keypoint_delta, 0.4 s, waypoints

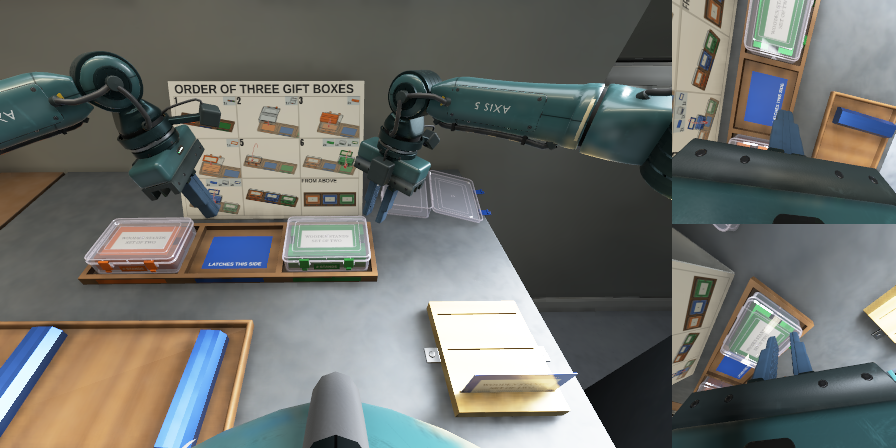R 72 358 418, -20 98 -8, 77 10 -63, 18. L -208 317 377, 29 96 3, 2 3 -100, 0. Base. Head 0 43. Camera 478, 0 68 73, 100 0 0

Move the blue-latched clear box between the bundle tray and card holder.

R551513538487494512469494496 L450490468500500496500500496 B500500500
